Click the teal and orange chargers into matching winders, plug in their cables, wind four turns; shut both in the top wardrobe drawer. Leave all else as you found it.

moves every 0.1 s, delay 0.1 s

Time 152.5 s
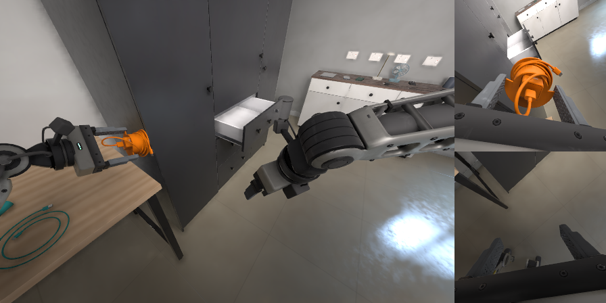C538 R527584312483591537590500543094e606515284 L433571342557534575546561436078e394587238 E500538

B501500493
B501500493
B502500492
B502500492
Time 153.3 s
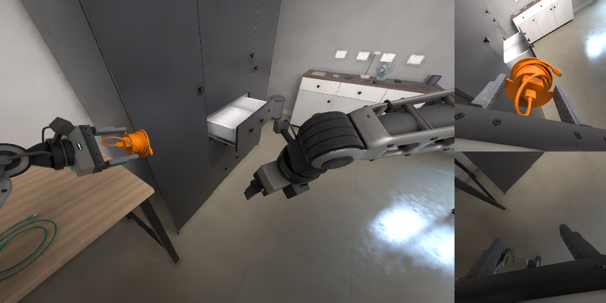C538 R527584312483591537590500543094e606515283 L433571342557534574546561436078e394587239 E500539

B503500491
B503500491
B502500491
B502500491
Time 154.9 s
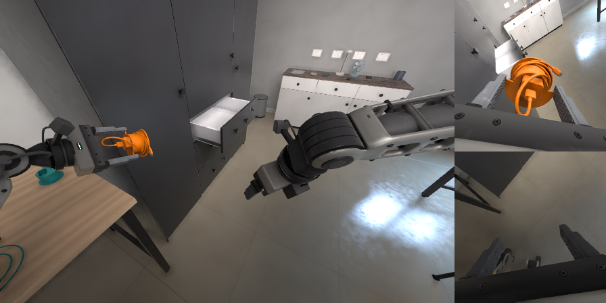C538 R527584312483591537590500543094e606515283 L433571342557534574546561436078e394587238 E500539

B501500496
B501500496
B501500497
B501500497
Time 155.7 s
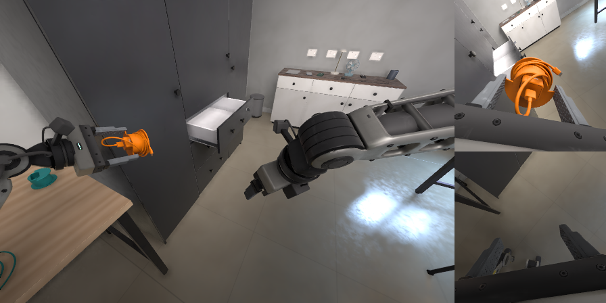C538 R527584312483591537590500543094e606515284 L433571342557534574546561436078e394587238 E500539

B501500499
hold
B500500498
B500500497
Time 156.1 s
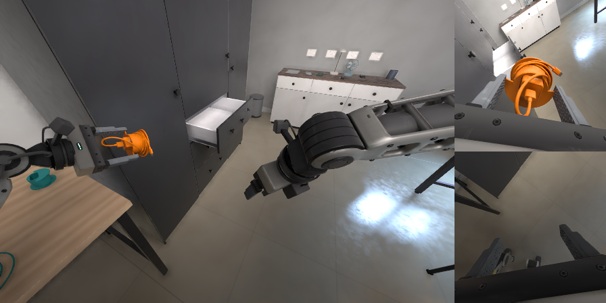C538 R527584312483591537590500543094e606515283 L433571342557534574546561436078e394587238 E500539

B501500497
B501500497
B501500496
B501500495
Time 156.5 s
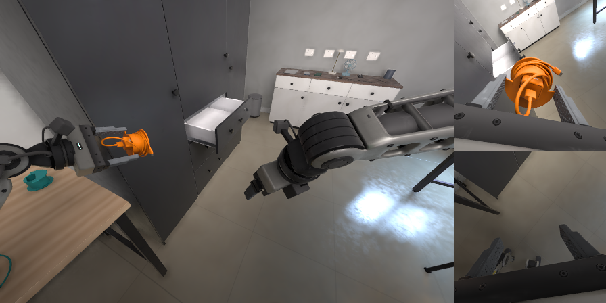C538 R527584312483591537590500543094e606515284 L433571342557534574546561436078e394587238 E500539

B501500494
B502500494
B502500494
B502500494
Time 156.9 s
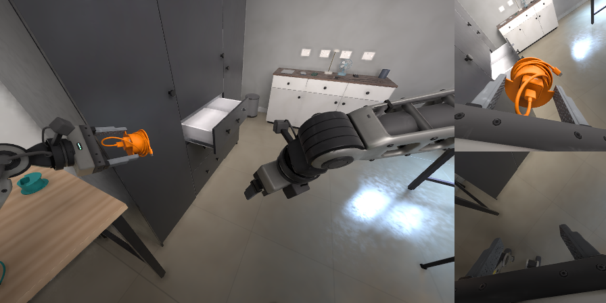C538 R527584312483591537590500543094e606515284 L433571342557534575546561436078e394587238 E500538

B501500493
B502500492
B502500492
B502500492
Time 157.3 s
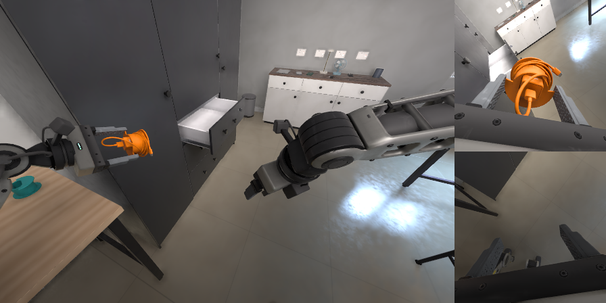C538 R527584312483591537590500543094e606515284 L433571342557534575546561436078e394587238 E500538

B502500492
B502500491
B502500491
B502500491
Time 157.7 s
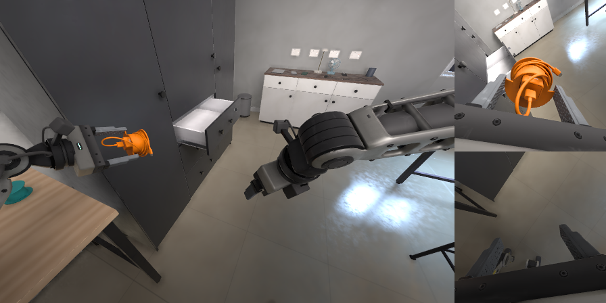C538 R527584312483591537590500543094e606515284 L433571342557534574546561436078e394587238 E500539

B502500491
B502500491
B503500492
B503500492
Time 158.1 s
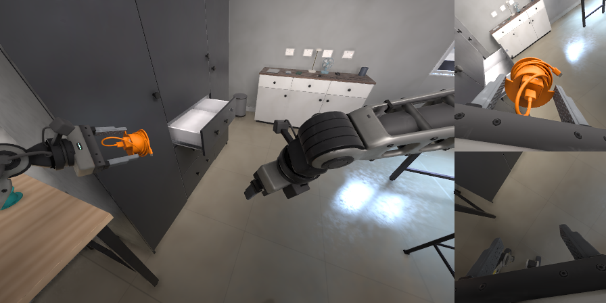C538 R527584312483591537590500543094e606515284 L433571342557534574546561436078e394587238 E500539

B502500491
B502499491
B502499492
B502500492
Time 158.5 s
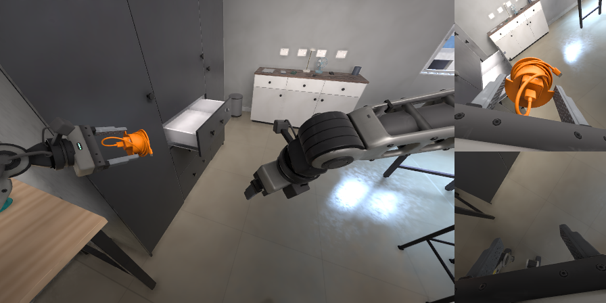C538 R527584312483591537590500543094e606515284 L433571342557534575546561436078e394587238 E500538

B502501492
B502500492
B502500493
B502500493
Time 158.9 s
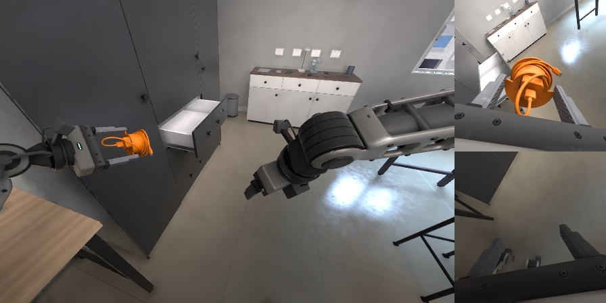C538 R527584312483591537590500543094e606515284 L433571342557534574546561436078e394587238 E500539

L500500500 B501500494
B501500494
B501500495
B501500495
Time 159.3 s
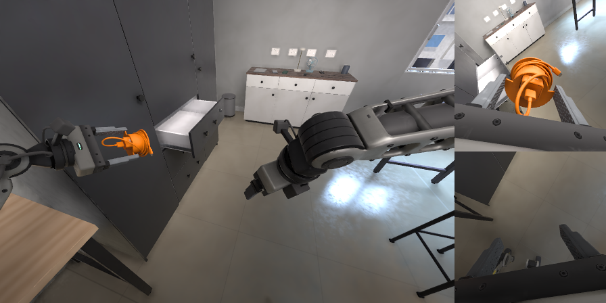C538 R527584312483591537590500543094e606515284 L433571342557534574546561436078e394587238 E500538

B501500496
B501500496
hold
B501500498
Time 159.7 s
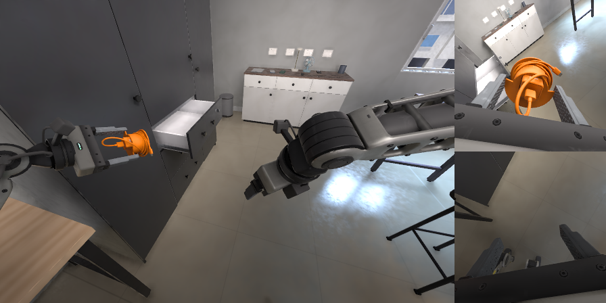C538 R527584312483591537590500543094e606515284 L433571342557534574546561436078e394587238 E500539

B501500498
hold
hold
B500500499
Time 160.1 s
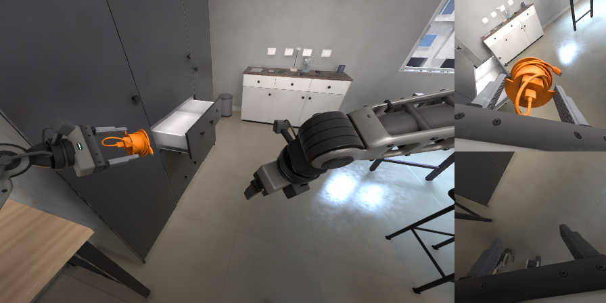C538 R527584312483591537590500543094e606515284 L433571342557534574546561436078e394587238 E500539

B500500498
B501500496
B502500494
B502500493
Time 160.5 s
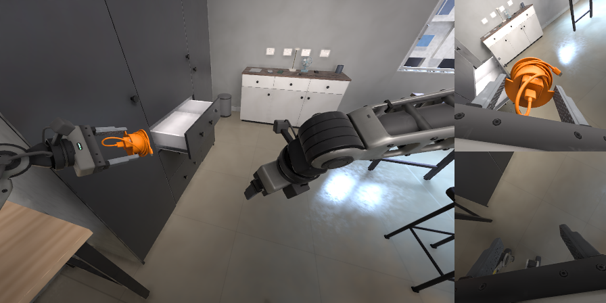C538 R527584312483591537590500543094e606515284 L433571342557534575546561436078e394587238 E500539

B502500493
B502500492
B502500492
B502500493
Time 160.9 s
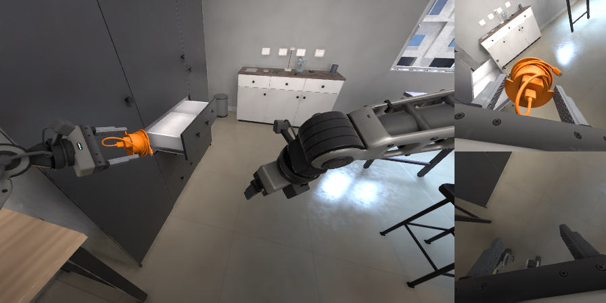C538 R527584312483591537590500543094e606515284 L433571342557534574546561436078e394587238 E500538

B501500494
B501500495
B501500497
hold
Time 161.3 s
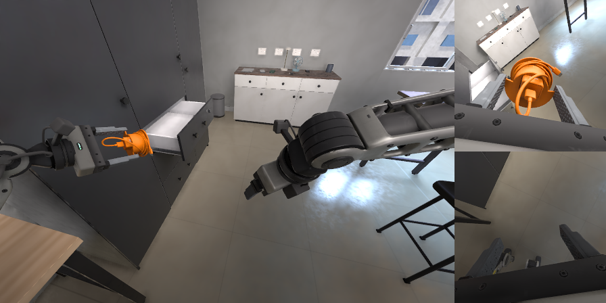C538 R527584312483591537590500543094e606515284 L433571342557534575546561436078e394587238 E500538

B502500499
B507500498
B514500497
B521500496
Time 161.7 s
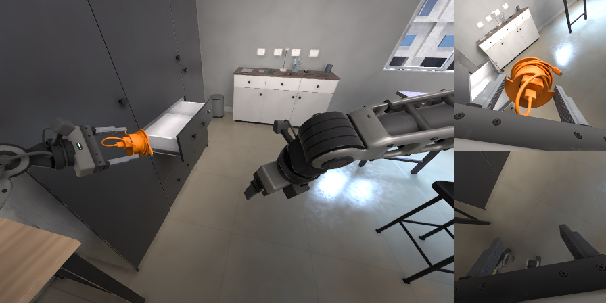C538 R527584312483591537590500543094e606515284 L433571342557534575546561436078e394587239 E500538

B528500495
B534500494
B539500493
B544499492
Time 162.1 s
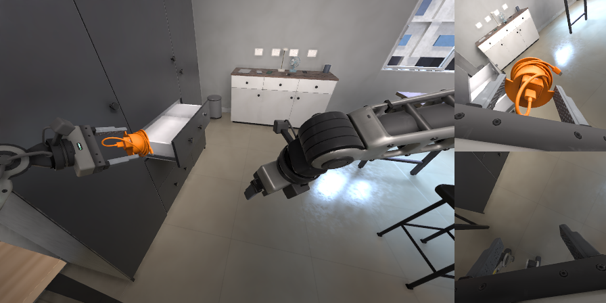C538 R527584312483591537590500543094e606515282 L433571342557534575546561436078e394587236 E500538

B549499491
B554499490
B558500489
B561500488
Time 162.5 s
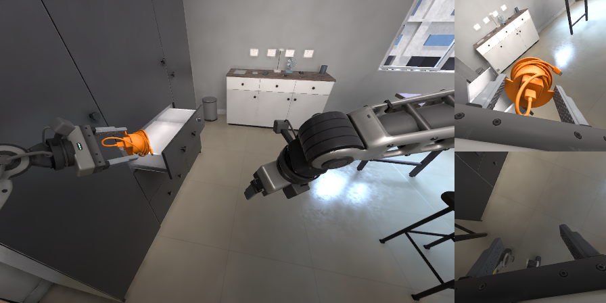C538 R527584312483591537590500543094e606515281 L433571342557534575546561436078e394587235 E500538

B565499488
B568499488
B570499487
B571499487
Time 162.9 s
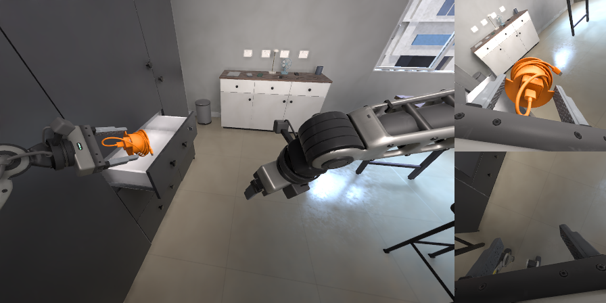C538 R527584312483591537590500543094e606515280 L433571342557534574546561436078e394587234 E500538

B572499487
B573499486
B573499486
B572499487
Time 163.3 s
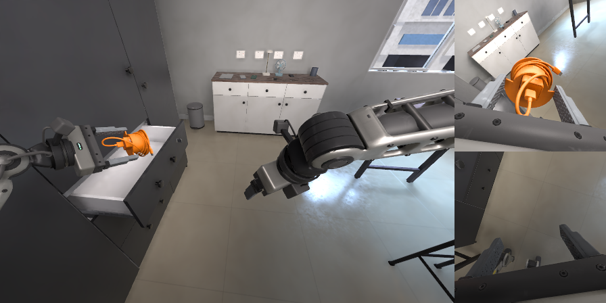C538 R527584312483591537590500543094e606515280 L433571342557534574546561436078e394587233 E500538

B571499487
B569499487
B567500487
B564500488
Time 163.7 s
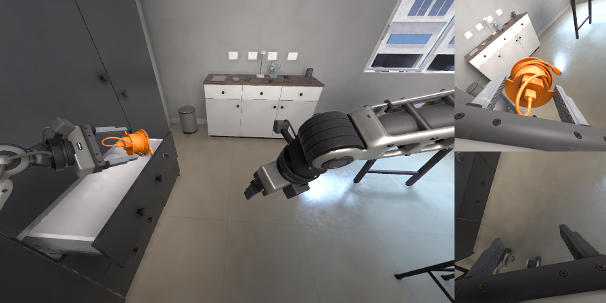C538 R527584312483591537590500543094e606515280 L433572342557534574546561436078e394587234 E500539

B560499489
B556499490
B551499490
B547500491
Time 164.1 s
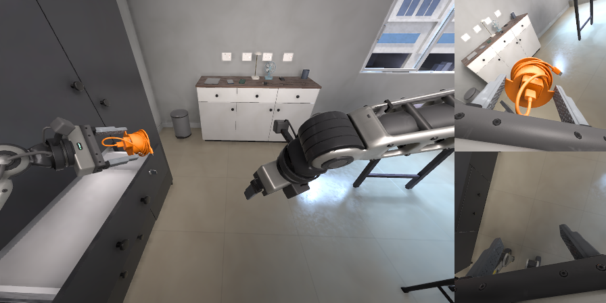C538 R527584312483591537590500543094e606515281 L433571342557534574546561436078e394587235 E500539

B542500492
B536500494
B530500495
B524500495
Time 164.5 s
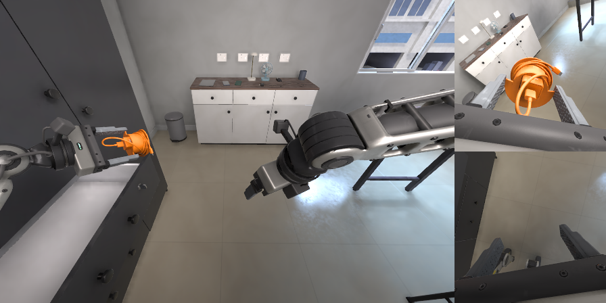C538 R527584312483591537590500543094e606515282 L433572342557534574546561436078e394587236 E500539

B518500496
B512500498
hold
hold
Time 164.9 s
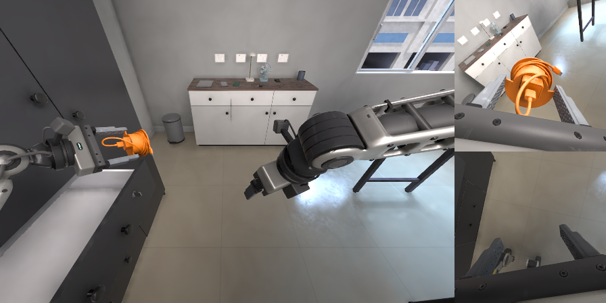C538 R527584312483591537590500543094e606515283 L433572342557534574546561436078e394587238 E500539

hold
hold
hold
hold
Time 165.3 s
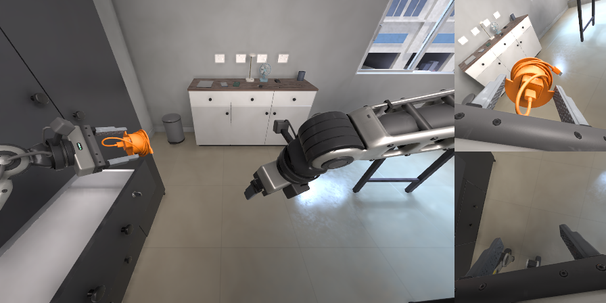C538 R527584312483591537590500543094e606515284 L433571342557534575546561436078e394587238 E500539

hold
hold
L500500500 E505501
E525502
E557505
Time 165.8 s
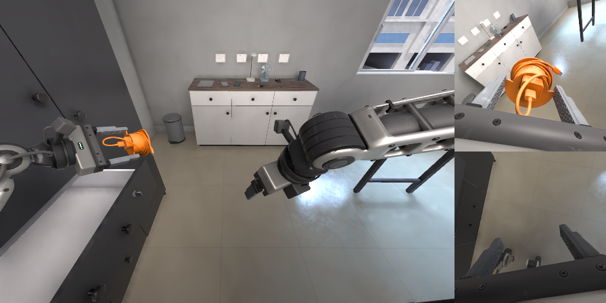C538 R528584311483591537591500542094e607515282 L434571343558534574546561436078e394587239 E501539

E590507
E614509
E623509
E614509
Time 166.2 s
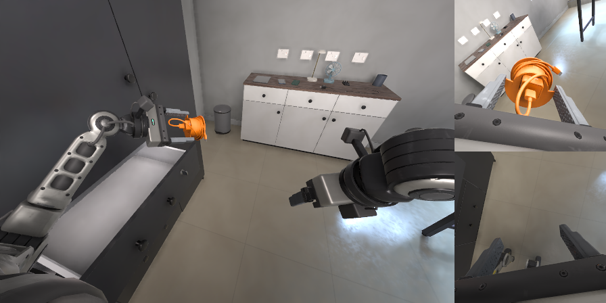C540 R553583300495591540599500512094e619515249 L473571359578534553524561425078e403586272 E518540

E588507
E553504
hold
hold
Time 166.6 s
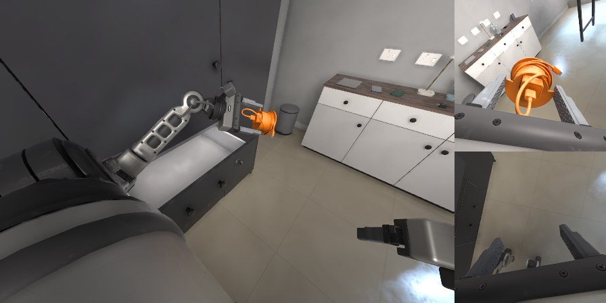C542 R579583273513591539595500469094e618514199 L532570360593534515490561422078e432585311 E543542

hold
hold
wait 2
L493502501497497501500
L483506503494493502500
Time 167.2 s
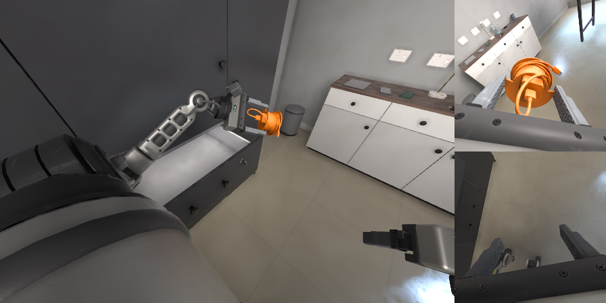C542 R580583272513591538595500468094e617514197 L534570359593534513489561422078e433585312 E544542

L472511506491489503500
L462514508487485504500
L455517509485481505500
L451519510484479505500e481503473
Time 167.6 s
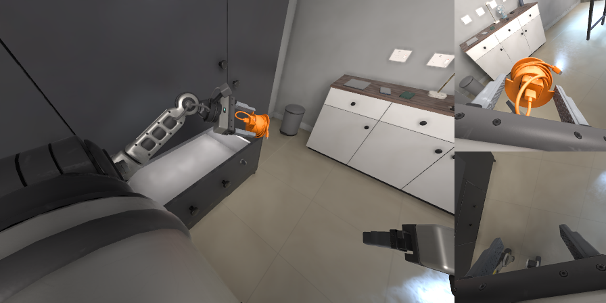C542 R580583272513591538595500468094e617514197 L522575361588541523499549413078e426585306 E544542

L449520510484478503500e485506471
L448519511485477502500e487506471
L447519511486476502500e490505473
L447519510486475501500
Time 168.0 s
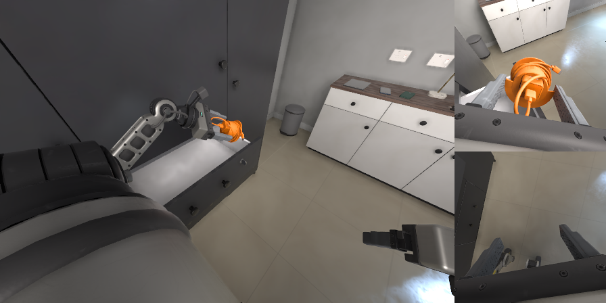C542 R580583272513591538595500468094e617514197 L501583366576552539527529408078e419587294 E544542

L449521510487476501500
L454525510488478501500
L469536509491485503500
L484547507494492504500
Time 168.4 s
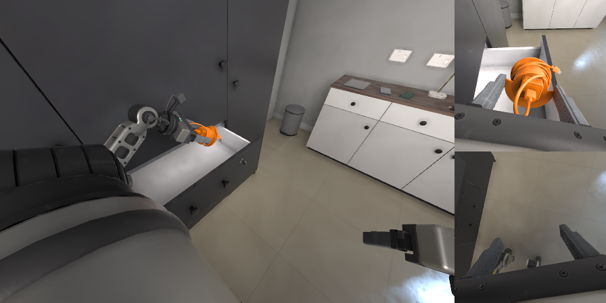C542 R580583272513591538595500468094e617514197 L479592370559562551557512419078e416589284 E544542

L494553506495497505500
L498554506495500506500
L499553506495500506500
L499552506495500506500
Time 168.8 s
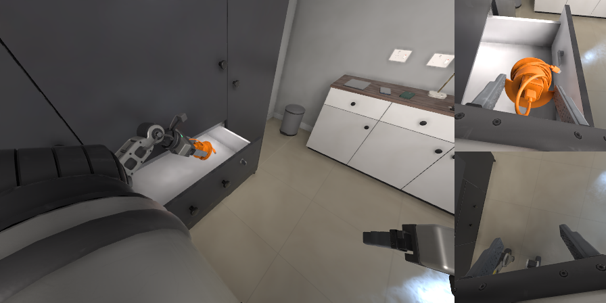C542 R580583272513591538595500468094e617514197 L475614373551571549562510422078e418591281 E544542

L501546506495500506500e512507509
L504538508495500506500
L509530509496500506500
L512523511496500505500
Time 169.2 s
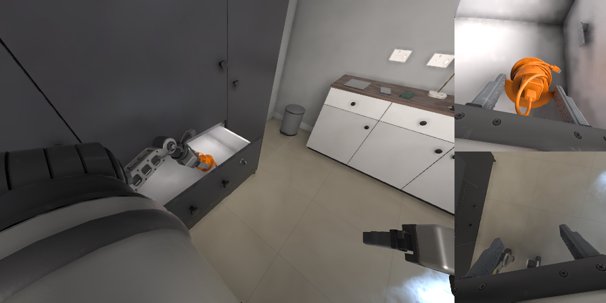C542 R580583272513591538595500468094e617514197 L475634376544578543561509421078e423594285 E544542

L514520512495500505500
L514518512494500506500
L512514510493500509500
L509509508491500511500
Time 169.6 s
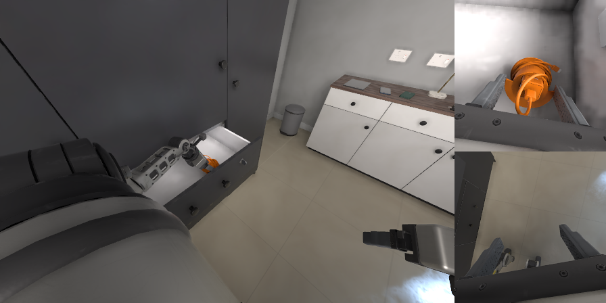C542 R580583272513591538595500468094e617514197 L481644381537585537560508421078e430594295 E544542

L507505506489500513500
L506504505488500513500
L505504505488500513500
L505505504488500514500
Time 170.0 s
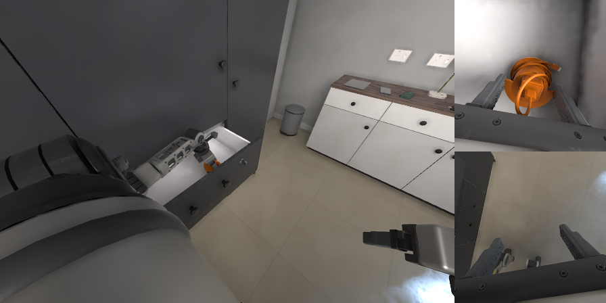C542 R580583272513591538595500468094e617514197 L484648384521595522559506420078e439592308 E544542

L505506504489500514500
L505506504489500513500
L504504503491500510500
L503502502494500507500
